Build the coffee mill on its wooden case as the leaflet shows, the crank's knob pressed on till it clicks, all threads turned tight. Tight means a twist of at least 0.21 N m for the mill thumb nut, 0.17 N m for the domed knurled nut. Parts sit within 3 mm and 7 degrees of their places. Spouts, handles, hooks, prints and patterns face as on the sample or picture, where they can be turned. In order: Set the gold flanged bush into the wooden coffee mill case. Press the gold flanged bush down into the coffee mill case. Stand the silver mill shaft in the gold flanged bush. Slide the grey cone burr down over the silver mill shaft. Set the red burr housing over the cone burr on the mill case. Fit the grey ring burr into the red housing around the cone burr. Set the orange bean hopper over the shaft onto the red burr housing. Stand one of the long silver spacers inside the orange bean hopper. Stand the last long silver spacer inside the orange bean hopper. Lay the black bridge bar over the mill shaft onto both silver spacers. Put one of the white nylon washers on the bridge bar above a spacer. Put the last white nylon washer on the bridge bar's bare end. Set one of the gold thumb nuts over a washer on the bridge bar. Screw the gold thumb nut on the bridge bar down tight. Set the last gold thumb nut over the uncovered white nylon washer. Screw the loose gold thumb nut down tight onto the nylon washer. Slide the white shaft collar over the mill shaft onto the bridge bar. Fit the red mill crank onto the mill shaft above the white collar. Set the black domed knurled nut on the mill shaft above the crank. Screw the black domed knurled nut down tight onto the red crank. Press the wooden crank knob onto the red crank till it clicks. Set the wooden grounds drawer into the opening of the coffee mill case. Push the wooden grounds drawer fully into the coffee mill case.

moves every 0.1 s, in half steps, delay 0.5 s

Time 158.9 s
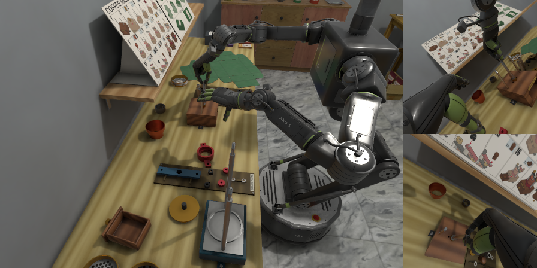C541 R503636497511599494405512530000t516535624i516555626m506545563r490543556l478542551e569601554 L514632442459587529571550450096t515512623i521394624m504394625r487393622l472396602e597614357

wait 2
Ri502489496
R504498501t500505498i501495498
Rt500499500i500501500
Rt500498500i499502500
Rt500496500i499504500
Rt500494500i499508499m500499503r500499502l500499502
Rt500496500m500500504r500499504l500499503
Rt499500500i500504500m500497506r500497505l501498506
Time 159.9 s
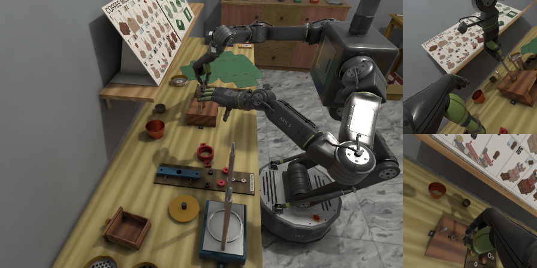C541 R503636497511599494405512530001t516534624i517555626m506545563r490543556l478542551e569601554 L514632442459587529571550450096t515512623i521394624m504394625r487393622l472396602e597614357

Rt500502500m500499506r500499506l501499504
R502484501m500500504l500500503
R502464501t500499500i499501500m500501504r500501503l500500502
R506444507499504502500t500486500i499513500r500500502
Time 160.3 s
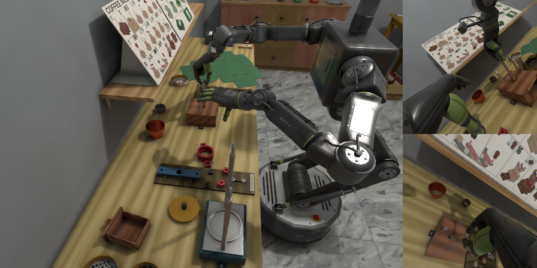C541 R503636497511599494406512530009t515529624i516561625m506544564r490542557l478541552e569601554 L514632442459587529571550450096t515512623i521394624m504394625r487393622l472396602e597614357

R511432517499508502500i500514500m500500502r500500502l501500501
R522456534498516506500i500510500m500500502l501500501
R532506552494526511500r500500501
R540538566493532512500l500499501
